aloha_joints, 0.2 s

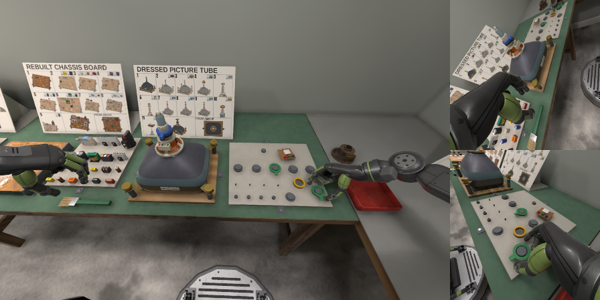R joints 54 79 -74 96 129 -49 -33, 401 -309 17, -28 41 -87, 82 58 1, 37, tips 15 11 124, 15 82 125, 7 44 74, -9 40 66, -21 39 59. L joints 94 109 -82 123 114 -68 -33, 304 389 170, 1 1 -100, -70 71 0, 41, tips 15 -19 124, 24 -75 125, 7 -75 125, -10 -40 66, -22 -40 59. Torso joints 305. Base. Head 2 47. Camera 99 2 525, 68 2 -73, 3 -100 0
[1.633, 1.900, -1.433, 2.149, 1.992, -1.186, -0.578, 0.43, 0.015, -0.019, 0.124, 0.024, -0.075, 0.125, 0.007, -0.075, 0.125, -0.010, -0.040, 0.066, -0.022, -0.040, 0.059, 0.948, 1.376, -1.293, 1.680, 2.252, -0.857, -0.572, 0.38, 0.015, 0.011, 0.124, 0.015, 0.082, 0.125, 0.007, 0.044, 0.074, -0.009, 0.040, 0.066, -0.021, 0.039, 0.059, 0.305, 0.000, 0.000, 0.000, 0.031, 0.821]

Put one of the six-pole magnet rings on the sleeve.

[1.633, 1.900, -1.433, 2.149, 1.992, -1.186, -0.578, 0.43, 0.015, -0.019, 0.124, 0.024, -0.075, 0.125, 0.007, -0.075, 0.125, -0.010, -0.040, 0.066, -0.022, -0.040, 0.059, 0.945, 1.375, -1.294, 1.679, 2.253, -0.854, -0.574, 0.31, 0.015, 0.015, 0.124, 0.015, 0.078, 0.125, 0.007, 0.044, 0.074, -0.010, 0.040, 0.065, -0.021, 0.039, 0.059, 0.305, 0.000, 0.000, 0.000, 0.030, 0.821]
